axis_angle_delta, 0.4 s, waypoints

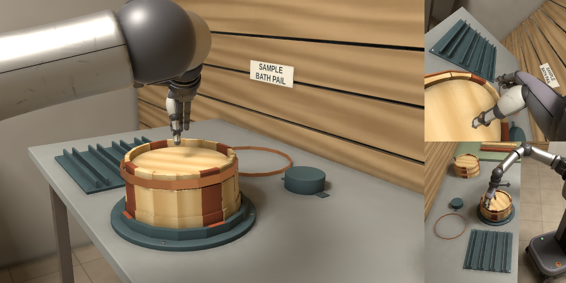R 592 -143 137, -1 -1 -100, 79 61 -1, 81, tips 13 -11 103, 18 89 104, 3 90 105, -11 90 102. Base. Camera -98 -646 380, 82 50 -29, 52 -85 0

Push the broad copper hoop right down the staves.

position: -1.8 1.4 -0.2; rotation: -0.04 0.05 1.00 18.7; thumb: 0.0 0.0 0.1; index: 0.0 0.0 0.0; middle: 0.1 0.0 0.0; ring: 0.0 0.0 -0.1
base: 0.0 0.0 0.0
